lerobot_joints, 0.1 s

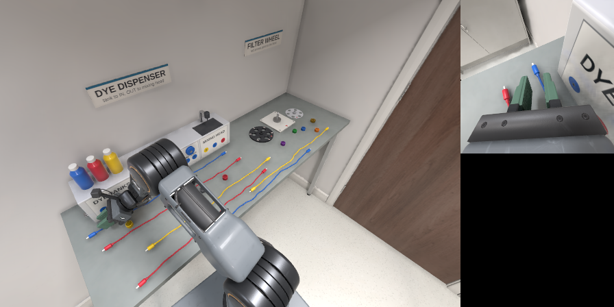R joints -12 58 91 91 52 37, 572 260 52, 17 84 -51, 98 -19 1, 24. Torso joints 515. Base. Camera 5 116 747, 57 -43 -70, -60 -80 0
{"j1.pos": -12.0, "j2.pos": 57.8, "j3.pos": 90.6, "j4.pos": 91.4, "j5.pos": 52.0, "j6.pos": 37.3, "grip.pos": 25, "t1.pos": 515.3, "forward.pos": 0.0, "left.pos": 0.0, "turn_left.pos": 0.0}

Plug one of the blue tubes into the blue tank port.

{"j1.pos": -14.5, "j2.pos": 61.7, "j3.pos": 84.8, "j4.pos": 89.6, "j5.pos": 52.2, "j6.pos": 39.7, "grip.pos": 29, "t1.pos": 515.2, "forward.pos": 0.0, "left.pos": 0.0, "turn_left.pos": 0.0}
